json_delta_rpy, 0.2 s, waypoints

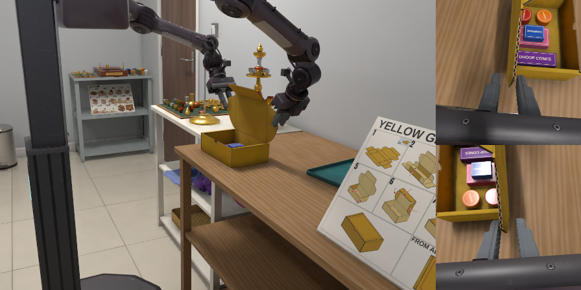R 595 -192 158, -1 59 -81, 100 4 2, 20. L 583 136 157, 4 -64 -76, -100 -4 -2, 20. Base. Camera -169 -1249 456, 44 85 -28, 89 -45 2

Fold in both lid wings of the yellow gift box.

{"right": {"position": {"x": 0.4, "y": 8.2, "z": -11.7}, "rotation": {"roll": -0.1, "pitch": -0.1, "yaw": 0.0}}, "left": {"position": {"x": 0.8, "y": -8.4, "z": -11.4}, "rotation": {"roll": 0.1, "pitch": 0.0, "yaw": 0.0}}, "base": {"forward": 0.1, "left": 0.1, "turn_left": 0.0}}
